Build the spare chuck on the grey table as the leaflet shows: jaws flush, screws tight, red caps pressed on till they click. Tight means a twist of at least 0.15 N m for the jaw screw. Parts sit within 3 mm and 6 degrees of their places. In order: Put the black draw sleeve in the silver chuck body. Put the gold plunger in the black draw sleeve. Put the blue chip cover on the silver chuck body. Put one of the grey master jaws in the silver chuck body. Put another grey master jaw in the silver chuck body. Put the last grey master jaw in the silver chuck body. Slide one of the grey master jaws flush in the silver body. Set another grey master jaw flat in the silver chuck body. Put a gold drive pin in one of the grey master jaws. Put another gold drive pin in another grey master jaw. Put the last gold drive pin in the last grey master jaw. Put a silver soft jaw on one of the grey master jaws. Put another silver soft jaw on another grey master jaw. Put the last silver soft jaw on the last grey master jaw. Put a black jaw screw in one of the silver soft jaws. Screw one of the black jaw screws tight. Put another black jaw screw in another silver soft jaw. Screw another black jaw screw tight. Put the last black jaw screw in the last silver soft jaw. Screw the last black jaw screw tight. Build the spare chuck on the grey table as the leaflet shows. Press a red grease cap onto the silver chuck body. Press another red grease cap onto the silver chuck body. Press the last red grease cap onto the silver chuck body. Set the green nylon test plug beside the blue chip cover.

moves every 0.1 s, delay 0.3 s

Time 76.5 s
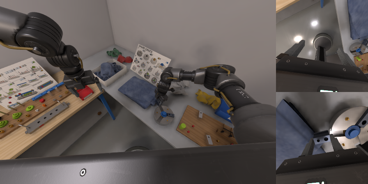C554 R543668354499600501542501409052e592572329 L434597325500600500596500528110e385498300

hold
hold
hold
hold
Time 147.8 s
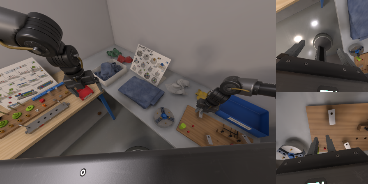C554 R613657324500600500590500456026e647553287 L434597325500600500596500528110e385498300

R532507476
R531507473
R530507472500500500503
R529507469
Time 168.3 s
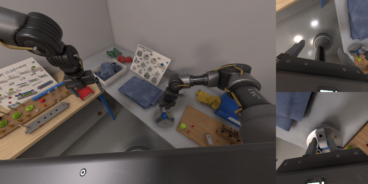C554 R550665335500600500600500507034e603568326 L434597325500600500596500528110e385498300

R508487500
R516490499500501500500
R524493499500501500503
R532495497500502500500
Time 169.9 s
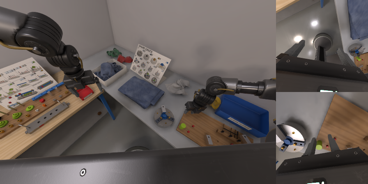C554 R595658323500600500600500498040e641558296 L434597325500600500596500528110e385498300

R529508465500503500500
R527508462500502500500
R525508461500502500500
R523508460500503500500
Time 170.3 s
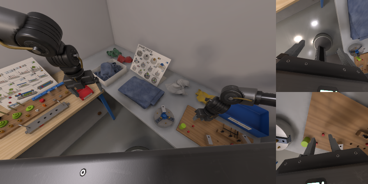C554 R609661311500600500600500494043e650557280 L434597325500600500596500528110e385498300

R519508462
R515508467500502500500
R511508474
R507508482
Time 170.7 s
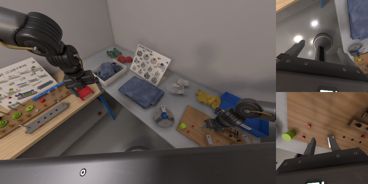C554 R620665293500600500600500491043e656555260 L434597325500600500596500528110e385498300

R504507489
R502507495
R501506498
R500504500500501500500
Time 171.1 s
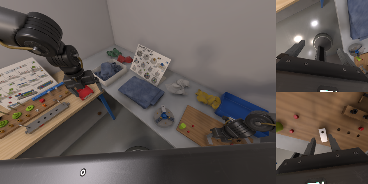C554 R624668284500600500599500489043e657554255 L434597325500600500596500528110e385498301

hold
hold
hold
hold
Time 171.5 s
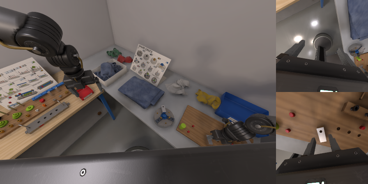C554 R625671282500600500599500489043e657554255 L434597325500600500596500528110e385498300

R500506500
R500513500
R500516500
R500515500
R500513500
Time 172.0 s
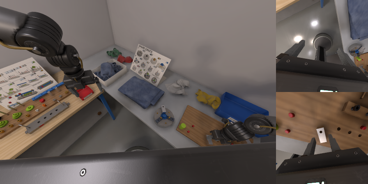C554 R625673283500600500599500488043e657555257 L434597325500600500596500528110e385498300

R500511499
hold
R500502499
hold
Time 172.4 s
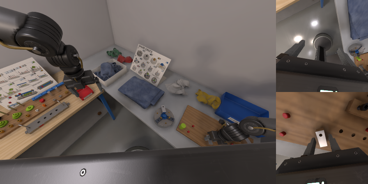C554 R625678282500600500599500488043e656558260 L434597325500600500596500528110e385498300

R500500500500500500460
R500500500500500500460
R499500500500500500460
R499500500
R500500500500500500471
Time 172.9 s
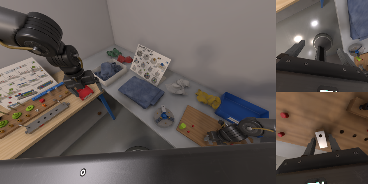C554 R625679282500600500599500488043e656559261 L434597325500600500596500528110e385498300

hold
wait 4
R500497500
R500494501
R499491504500502500500
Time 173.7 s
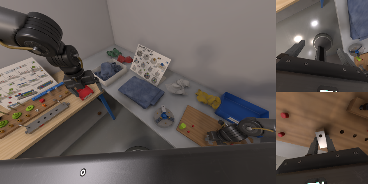C554 R625680282500600500599500488026e656559261 L434597325500600500596500528110e385498300

R498490508500505500500
R495489515500509500500
R492489523500513500500
R488489531500518500500e495501522
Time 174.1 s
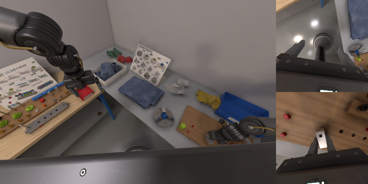C554 R625677283500600500599500487026e656558260 L434597325500600500596500528110e385498300

R485489536500522499500
R482488539500525499500
R478489538499528500500
R475488536500530500500
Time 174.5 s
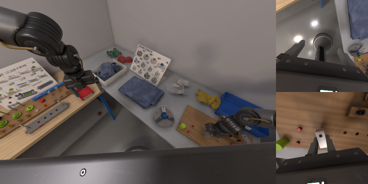C554 R620672296500600501592500461026e654558268 L434597325500600500596500528110e385498300

R473488532500529500500
R470489528500529500500
R469490524500530500500e482501534
R466490520500530500500
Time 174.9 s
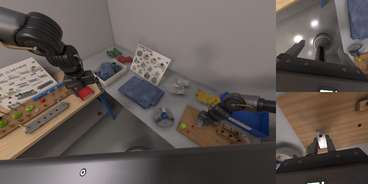C554 R612668309500600500573500432026e651560278 L434597325500600500596500528110e385498300

R464489517500530500500
R462490512500529500500
R460491508500529500500
R458493504500529500500
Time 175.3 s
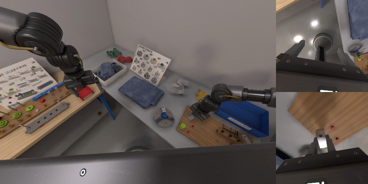C554 R597663319500600500533500406026e642561294 L434597325500600500596500528110e385498300

R456494501500529500500
R456495497500528500500e469505531
R459496494500525500500
R465497493500521500500
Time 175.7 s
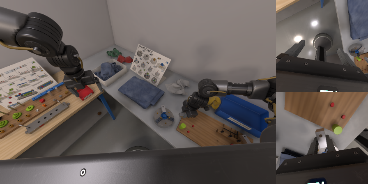C554 R582660321500600500498500400026e635563303 L434597325500600500596500528110e385498300

R471499493499517500500
R481502495499511500500
R488505496500507501500
R495507498
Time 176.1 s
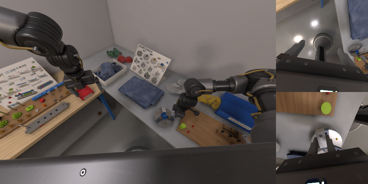C554 R566659319500600500465500406026e622565314 L434597325500600500596500528110e385498300

R499508499500501500500
R500506500
R500502500
hold
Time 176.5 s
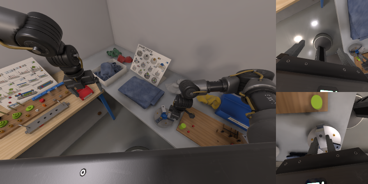C554 R561661318500600500457500410026e617568318 L434597325500600500596500528110e385498300

hold
hold
hold
hold
R500500500
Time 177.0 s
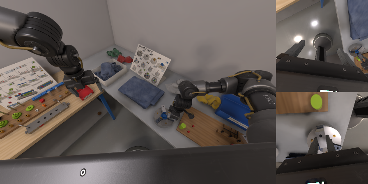C554 R561662318500600500457500410026e617569318 L434597325500600500596500528110e385498300

hold
R500502500
R500504500
R500506500
R500506500
R500506500
R500505500
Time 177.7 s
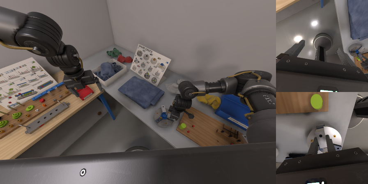C554 R562663318500600500457500410026e617570317 L434597325500600500596500528110e385498300

R500504499
R500502499
hold
R500501499500500500500
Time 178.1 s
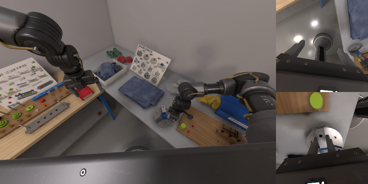C554 R562666318500600500457500410026e617571317 L434597325500600500596500528110e385498300

hold
hold
R500500500
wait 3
R500500500500500500510
R500501499500500500508
hold
R500501499
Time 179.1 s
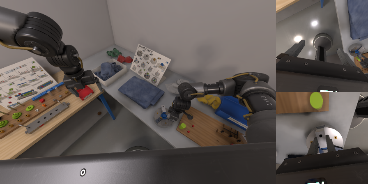C554 R562666318500600500457500410026e617572317 L434597325500600500596500528110e385498300

R500499500
R500494500
R500488500
R500484500
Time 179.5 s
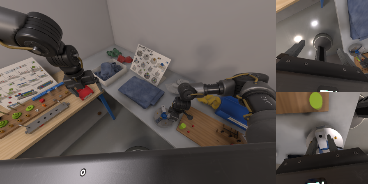C554 R562666318500600500457500410034e617572317 L434597325500600500596500528110e385498300

R500483500e500483505
R504483501500501500500e501477505
R509485502500502500500
R517489503499504500500
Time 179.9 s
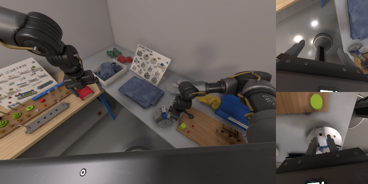C554 R562662318500600500457500410034e617569317 L434597325500600500596500528110e385498300

R525492504499505500500
R535494505500507500500
R542496506501509500503
R549498505500511500500
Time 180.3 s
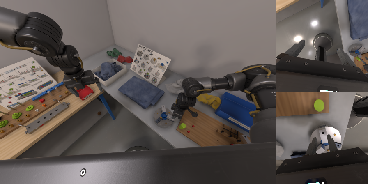C554 R567656319500600500453500412034e623561315 L434597325500600500596500528110e386498300

R551499503500511500504
R553500502500511500500e531491462
R551502500500511500500e527490464
R551503498500512500500
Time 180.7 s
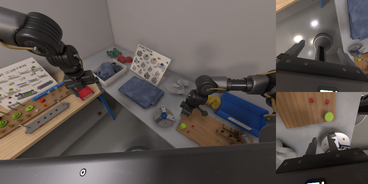C554 R581654321500600500444500417037e633559305 L434597325500600500596500528110e385498300

R551503496500512499500
R550504494500511499500
R549504493500511500503
R549505491500512500500
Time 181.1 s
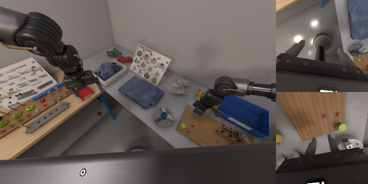C554 R603655321500600500431500428038e645555290 L434597325500600500596500528110e385498300

R548505490501512500504
R548505487501511499500
R548506485500511499500
R547506483500511500500
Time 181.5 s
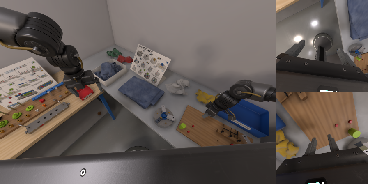C554 R624657319500600499420499440040e652554276 L434597325500600500596500528110e385498300

R546506482500511500500
R546506479500512500500
R545506478500512500503
R545507476500512499500
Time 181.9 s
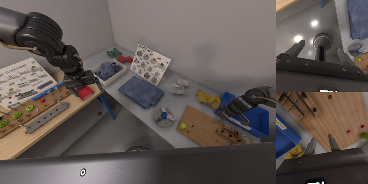C554 R646660312500600500410500456042e656553263 L434597325500600500596500528110e385498300

R544507474500511499500
R544507471500511499500
R543506471501511500500
R540506471501511500500
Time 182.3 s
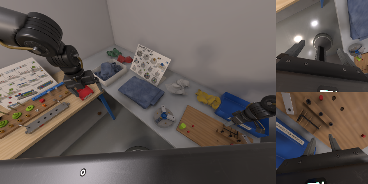C554 R662662304500600500405500470045e657553258 L434597325500600500596500528110e385498300

R535507473500510500500
R529507477500508499500
R522507481500506499500
R514507487
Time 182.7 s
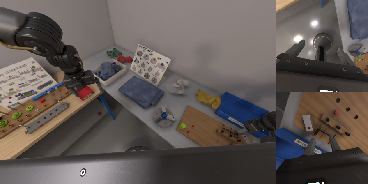C554 R682665291500600500401500487045e658552253 L434597325500600500596500528110e385498300

R509507492500502500500
R504506497
R501505499
hold
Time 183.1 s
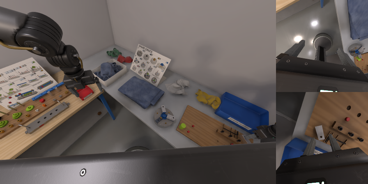C554 R690668284500600500400500494045e658553253 L434597325500600500596500528110e385498300

hold
hold
hold
hold
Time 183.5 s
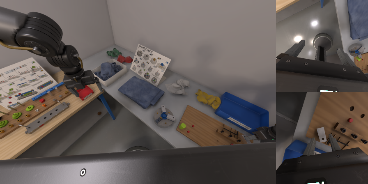C554 R691670283500600500400500495045e657555254 L434597325500600500596500528110e385498300

R500507500
R500514500
R500517500
R500515500
R500513500
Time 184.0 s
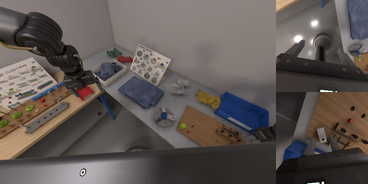C554 R691672283500600500400500495045e657555255 L434597325500600500596500528110e385498301

R499511499
R499507500
hold
hold
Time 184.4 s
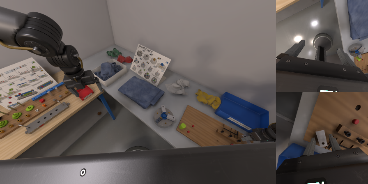C554 R691678283500600500400500495045e656559259 L434597325500600500596500528110e385498300

R500500500500500500460
R500500500500500500460
R500500500500500500460
R500499500500500500466
hold
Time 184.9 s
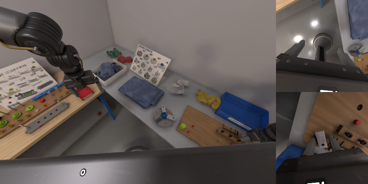C554 R691680283500600500400500495041e656561260 L434597325500600500596500528110e385498300

hold
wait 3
R500494500
R500489500
R500484499
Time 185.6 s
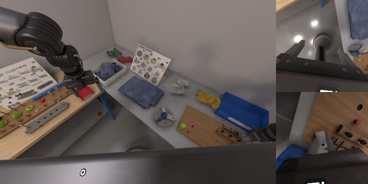C554 R691680283500600500400500495026e656561260 L434597325500600500596500528110e385498300

R499482499
R497481503500499500500
R495483507500497500500
R489485513500495500500
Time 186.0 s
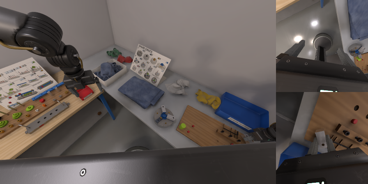C554 R691675283500600500400500495026e656558258 L434597325500600500596500528110e385498300

R484486519500492500500
R478488526500489500500
R472489530500487500500
R467491534500485500500
